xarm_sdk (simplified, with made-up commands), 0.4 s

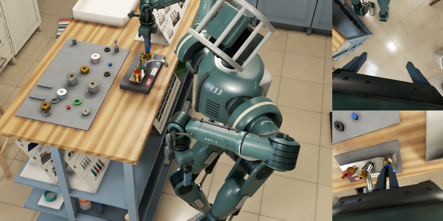R 121 -576 124, 0 0 -100, -66 -75 0, 9. L 343 237 257, 0 0 -100, 0 100 0, 110. Base. Camera 768 1090 1485, -29 -64 -71, -91 41 0
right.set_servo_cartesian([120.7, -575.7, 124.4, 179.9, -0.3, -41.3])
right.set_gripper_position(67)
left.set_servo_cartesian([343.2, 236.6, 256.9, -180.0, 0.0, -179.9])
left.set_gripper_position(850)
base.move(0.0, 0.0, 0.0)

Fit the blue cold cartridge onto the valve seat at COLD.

right.set_servo_cartesian([121.0, -576.2, 106.4, 179.8, -0.2, -41.3])
right.set_gripper_position(44)
base.move(-0.1, -0.1, 0.0)
